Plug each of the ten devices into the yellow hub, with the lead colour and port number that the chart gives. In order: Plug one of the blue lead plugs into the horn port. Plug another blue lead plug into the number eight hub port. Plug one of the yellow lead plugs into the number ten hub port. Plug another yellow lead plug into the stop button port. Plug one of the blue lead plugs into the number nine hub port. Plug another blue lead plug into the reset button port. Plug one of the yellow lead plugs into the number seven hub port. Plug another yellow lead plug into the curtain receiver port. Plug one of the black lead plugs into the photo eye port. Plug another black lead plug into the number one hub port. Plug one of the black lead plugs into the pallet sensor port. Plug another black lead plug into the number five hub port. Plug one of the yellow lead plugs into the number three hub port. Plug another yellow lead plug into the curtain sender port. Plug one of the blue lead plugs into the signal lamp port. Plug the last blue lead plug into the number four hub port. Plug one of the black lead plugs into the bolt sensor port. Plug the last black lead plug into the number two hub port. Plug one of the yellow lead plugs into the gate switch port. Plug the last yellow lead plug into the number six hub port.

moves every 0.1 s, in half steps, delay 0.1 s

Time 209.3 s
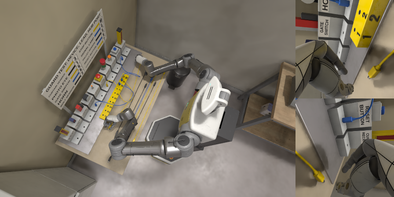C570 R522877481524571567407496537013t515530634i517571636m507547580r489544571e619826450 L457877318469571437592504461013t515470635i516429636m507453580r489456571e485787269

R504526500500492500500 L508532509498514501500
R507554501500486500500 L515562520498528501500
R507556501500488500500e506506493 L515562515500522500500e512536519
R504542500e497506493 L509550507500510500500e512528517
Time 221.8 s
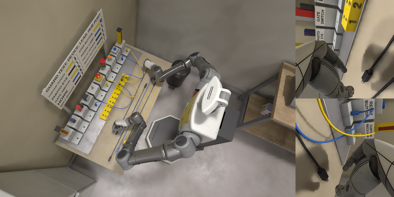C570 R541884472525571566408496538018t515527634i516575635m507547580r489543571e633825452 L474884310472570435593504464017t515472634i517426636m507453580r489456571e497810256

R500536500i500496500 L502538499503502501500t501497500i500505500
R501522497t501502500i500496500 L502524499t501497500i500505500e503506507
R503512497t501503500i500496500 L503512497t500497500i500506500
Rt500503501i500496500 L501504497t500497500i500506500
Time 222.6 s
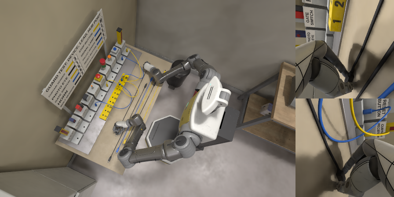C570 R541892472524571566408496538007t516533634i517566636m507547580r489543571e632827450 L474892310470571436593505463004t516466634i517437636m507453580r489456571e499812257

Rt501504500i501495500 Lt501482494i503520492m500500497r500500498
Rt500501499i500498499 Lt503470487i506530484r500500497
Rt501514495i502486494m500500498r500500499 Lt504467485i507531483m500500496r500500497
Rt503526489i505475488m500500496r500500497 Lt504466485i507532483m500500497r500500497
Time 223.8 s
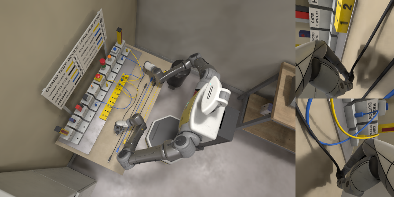C570 R541882468523573564408495539001t516537633i517562635m507547573r489544564e635824452 L476885310471573438593506464002t516464634i517440636m507452571r489455562e498809254

R511398419474512522500t503531486m500500497e508506494 L520420485534490498500t504467486
R494414409476512521500t503531486m500500497r500501498e481526480 L520422481534490498500t504467486
R468434400476512521500t503531486m500501498r500502499e450544465 L517422478534488498500t504467486
R449452396474512522500t503531486e428554453 L498426479534488498500t504467486
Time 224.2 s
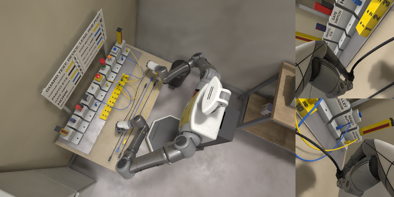C570 R542861451514587548413487548001t516537634i517562635m507548569r489545561e637825451 L480868308476587456595512472002t516464634i517440636m507451568r489454561e497802240

R438462396474512522500t503531486m500501499e417556442 L471434484532488499500t504467486
R431470399474512522500t503531486e413552435 L450446489532490497500t504467486
R429478400474512522500t503531486e414546430 L435460495534490498500t504467486
R428482402474512522500t503531486e418540426 L428472498536490498500t504467486
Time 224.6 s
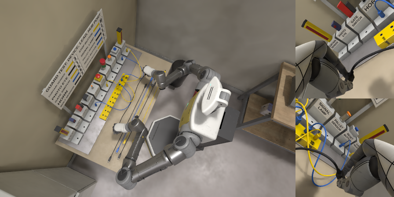C570 R527853426500596528421483559001t516537634i517562635m507549568r489547560e617839436 L473854306481596480598516485002t516464634i517440636m507451568r489454561e500790224

R426484403475510524500t503531486e424534424 L426478499534490498500t504467486
R424488404475510524500t503531486e430528423 L425482502535490500500t504467486
R425492406475510524500t503531486e435522423 L425488504535490500500t504467486
R423492407475510524500t503531486e439516424 L423490502535490500500t504467486
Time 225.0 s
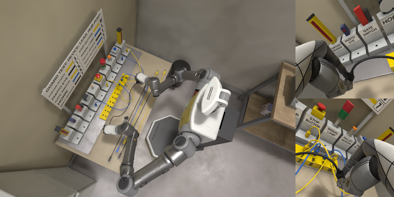C570 R509850404485598510429483569001t516537634i517562635m507549568r489547560e601845419 L456850307483599504599517497002t516464634i517440636m507451568r489454561e502785218

R423494407473512524500t503531486e445512421 L424494504537490500500t504467486
R424496408473512524500t503531486e450508423 L424496504537490500500t504467486
R422496409473510524500t503531486e453504426 L424498504535490500500t504467486
R422496409473510524500t503531486e448490450 L424500506535488500500t504467486
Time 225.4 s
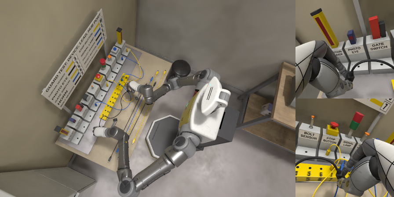C570 R493849385471596495437485577001t516537634i517562635m507549568r489547560e592847406 L441849309484596525599515507002t516464634i517440636m507451568r489454561e503785216

R422500409475510524500t503531486e438474483 L424504506535488500500t504467486
R421504412476510525500t503531486e435468486 L425510508535490500500t504467486
R420506414474512526500t503531486e439470474 L426516510535490500500t504467486
R418508415473510524500t503531486e448476450 L433528511535488500500t504467486
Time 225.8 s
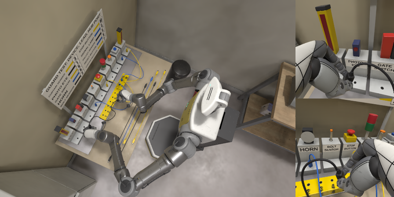C570 R474849365454587482446489584001t516537634i517562635m507549568r489547560e579842398 L424850311483587547598510518002t516464634i517440636m507451568r489454561e504790218

R416514416473510524500t503531486e448474448 L443542509535488500500t504467486
R420534430478508520500t503531486e439460474 L458560509529490501500t504467486
R424558454484504513500t503531486e433448496 L470570511518494501500t504467486
R439576485492502508500t503531486e442448507 L481570510509496501500t504467486
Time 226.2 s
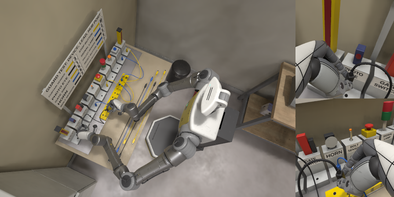C570 R453855345438573471454497589001t516537634i517562635m507549568r489547560e563833389 L410860314479572566596502527002t516464634i517440636m507451568r489454561e506807228

R462582508t503531486e463466505 L491564508t504467486
R485574515498500501500t503531486e483484501 L498550505t504467486
R498556512t503531486e489488500 L503536503t504467486
R503534507t503531486e489490500 L504522500t504467486
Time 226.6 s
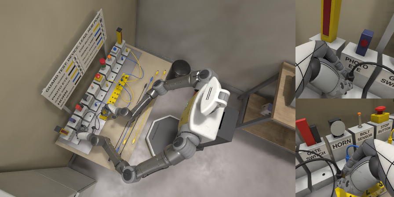C570 R445871344436571470455498589001t516537634i517562635m507549568r489547560e558828389 L407872316479571567596502528002t516464634i517440636m507451568r489454561e508815235

R502514506t503531486e493492499 Lt504467486
Rt503531486 Lt504467486
Rt503531486 Lt504467486
Rt503531486 Lt504467486
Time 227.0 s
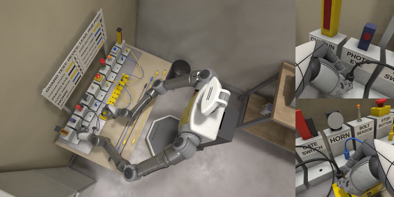C570 R445874345436571470455498589001t516537634i517562635m507549568r489547560e557827390 L407874316479571567596502529002t516464634i517440636m507451568r489454561e509816236

Rt503531486 Lt504467486
Rt503531486 Lt504467486
R504496505t503531486 L505496502t504467485
Rt503531486 Lt504467485
Rt503531486 Lt504467486
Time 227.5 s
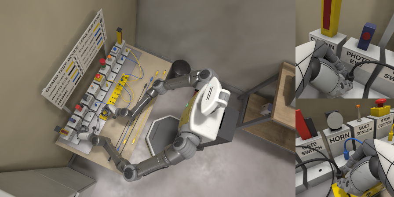C570 R445874345437571470455498589001t516537634i517562635m507549568r489547560e557827390 L408874316478571567596502529002t516464634i517440636m507451568r489454561e509816235

Rt504532486i506468484 Lt504467486
Rt504532486 Lt504467486
R504498500t504532486 Lt504467485
R504502500t504532486 L503500503t504467485
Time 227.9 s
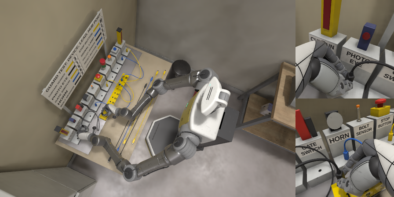C570 R445874345437571470455498589001t516537634i518562635m507549568r489547560e558828390 L408874316478571567596502529002t516464634i517440636m507451568r489454561e509816235

R505506502t504532486 L503504503t504467486
R505510502t504533486 L503510503t504467486
R503514501t504533486 L504514500t504467486
R503514501t504533486e494496492 L504516500t504467485
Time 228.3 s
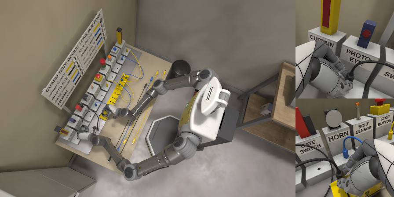C570 R445877346437571470455498589001t516538634i518562635m507549568r489547560e558828389 L408877316478571567596502529002t516464634i517440636m507451568r489454561e510818237

R504512500t504533485i506467483e492492497 L503514501t504467485
R503506501t504533485e492494497 Lt504467486
R503504501t504533485 Lt504467486
Rt504533485 Lt504467486
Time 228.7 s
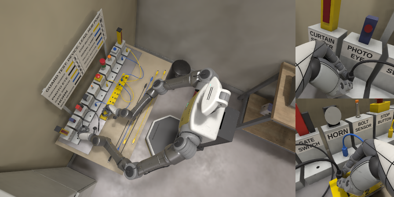C570 R445878346436571470455498589001t516538634i518562635m507549568r489547560e557827390 L408879316478571567596502529002t516464634i517440636m507451568r489454561e510820238

Rt504533485 Lt504467486
Rt504533485 Lt504467486
R503506501t504533485 L503508501t504467486
R503514501t504533485e493494494 L503516501t504467486
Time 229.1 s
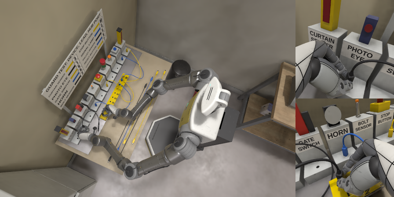C570 R445879345436571470455498589001t516538634i518562635m507549568r489547560e557827389 L408879316478571567596502529002t516464634i517440636m507451568r489454561e510820238

R503520501t504533485e491490493 L504520500t504467486
R503524501t504533485e492492492 L503524501t504467486
R500522500t504533485e494498492 L501524502t504467486
R500516500t504532485e497500493 Lt504467486
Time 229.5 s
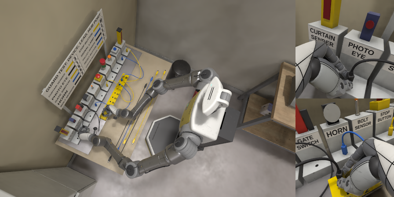C570 R445881346436570470455497589001t517538634i518562635m507549568r489547560e556826389 L408881316478570568596502528002t516464634i517440636m507451568r489454561e511821240

Rt504532485 Lt504468486
Rt504532485 Lt504468486
Rt504532485 Lt504468486
R502506499t504532486 L503504501t504468486i507533483
R502494499t504532486 L503492501t504468486
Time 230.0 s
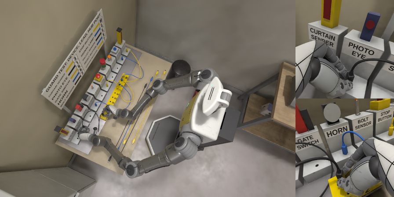C570 R445881346436570470455498589001t517538634i518562635m507549568r489547560e556826389 L408881316478570568596502529002t516464634i517440636m507451568r489454561e511822240

R502492499t504532486 L503490501t504468486i507533482
R504492500t504533485 Lt504467486
Rt504533485 Lt504467486
Rt504533485 Lt504467486
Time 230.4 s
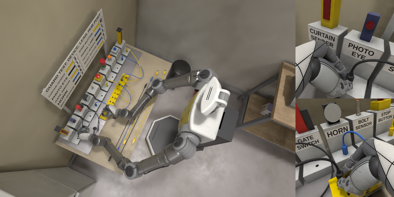C570 R445880346437571470455498589001t516538634i518562635m507549568r489547560e556826391 L408880316479571567596502529002t516464634i517440636m507451568r489454561e511820238

R504494500t504533485 Lt504467486
Rt504532486i506467484 Lt503476491i505524489
R504496500t502521492i504479491m500499503r500498503 L503494501t500493498i501507498
R504498500t499501498i500500498m500499504r500499505 L503496501t500501500i500499500
Rt498488500i498514499m500499507r500497508
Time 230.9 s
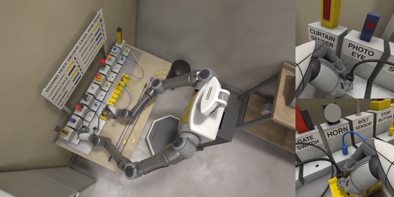C570 R445880345437571470455498589001t516538634i523562636m507548569r489546562e556826391 L408880316479571567596502529004t516466634i517439636m507451568r489454561e511820239

Rt498485500i494516499m500498509r500499506 Li500499500
Rt498485501i497515500m500499508r500499505 Lt500500499
R505496502t499494500i498505500r500499503 L504496500t500502499i500497499
R511482506t500500501i499500500m500501502 L506484493t499506500i499491499m500500502r500501503
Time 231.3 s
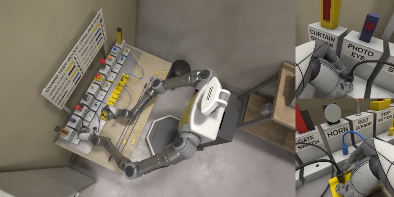C570 R445880345437571470455498589023t514523634i517579635m507546579r489544570e556826391 L408880316478571567596502529006t516467634i517437636m507451568r489454561e511820239

R520462511t500502500 L509470485t499509500i499487499m500500505r500502506
R530434515r500500501e503492549 L512448477t498509500i499487500m500501505r500503507
R539414520504500498500i500499501e500484561 L513430470496502502500t499505500i499493500m500501508r500501506e484442446
R545400524514494487500e489470561 L513414469481506502500t500501500i500498500m500500505r500500505
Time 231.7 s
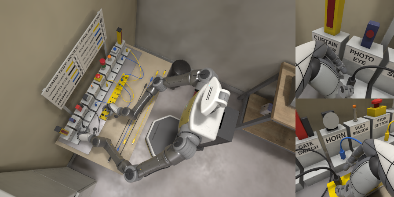C570 R449872347437571470455498589022t514524634i516578635m507547580r489543571e557826397 L409874313478571567596502529020t514475634i516425635m507452572r489456566e511816233

R553402532525490476500i500499500e481458558 L515410468466512502500m500499504
R567424550531488470500e488456564 L527418462455516502500m500500502r500500502
R580454566533486466500e499464568 L541432454452516501500m500500502
R588472573535486465500e508468569 L557452445451516501500
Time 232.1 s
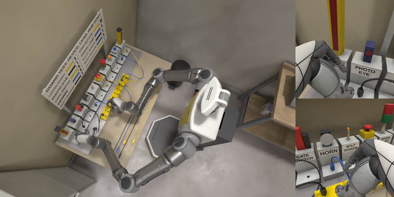C570 R461854355449583478449491586021t514525634i517577635m507547580r489543572e556818412 L412857305480583552597510521022t514476634i516423635m507452578r489456571e504794220

R591484576535486465500e510468565 L566470441451516501500m500500502
R589492577535486465500e513468562 L573486441451516501500
R588498578536486463500e515470556 L573494443451516501500
R588504578536486463500e518470553 L572500443451516501500
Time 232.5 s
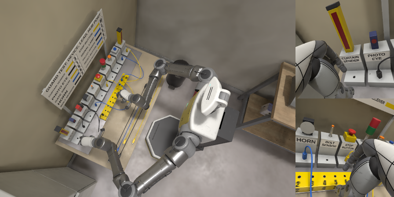C570 R481850371472596497438485577021t514525634i517577635m507547580r489543572e559812427 L425850292482596522598517505022t514476634i516423635m507453580r489456571e505776211

R589506577535488465500e519470550 L573504443450516500500
R590510579535488465500e521472550 L576510444451516501500
R589514577534486464500e518466547 L575514446451514501500
R589520575536486463500e501432548 L573522447451514501500
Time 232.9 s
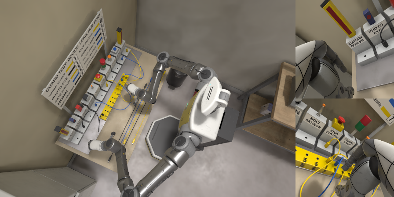C570 R500852388495598520427483566021t514525634i517577635m507547580r489543572e564806439 L440851278480597489598518488022t514476634i516423635m507453580r489456571e509769206

R587526576537488465500e486410543 L570530446451516501500
R585536577535488465500e482418529 L568546449451516501500
R583548571534488464500e487448514 L563558454451514501500
R573566564534488464500e488482498 L552570465451514501500
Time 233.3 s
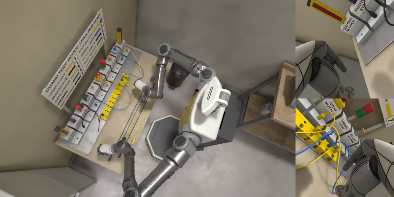C570 R520857405515588545417487553021t514525634i517577635m507547580r489543572e564791448 L455858265475588459595513471022t514476634i516423635m507453580r489456571e510771204

R562580554532490467500e492512486 L540578476455512502500
R541578535520494481500e497530484 L523572488472508501500
R520564517e503530488 L513556495
R509536507 L507528497
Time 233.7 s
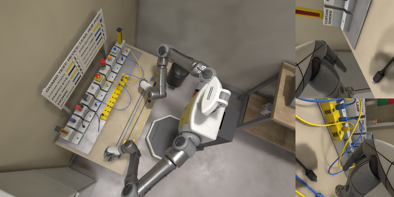C570 R533874417529571564411495545021t514525634i517577635m507547580r489543572e563794446 L463874258469571437592504460022t514476634i516423635m507453580r489456571e509786210

L504506498
R504500500
hold
R503500501499500498500
